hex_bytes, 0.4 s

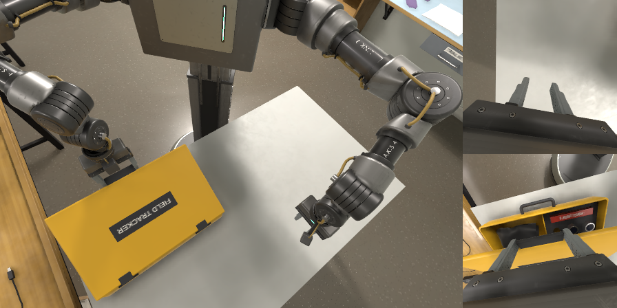R -282 671 278, 4 100 -6, 81 0 59, 90. L 292 723 149, 0 100 0, -59 0 81, 43. Camera 875, 8 88 47, 100 -9 0

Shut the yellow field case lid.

98E809BF27F48447FE3828018008008008008009BD
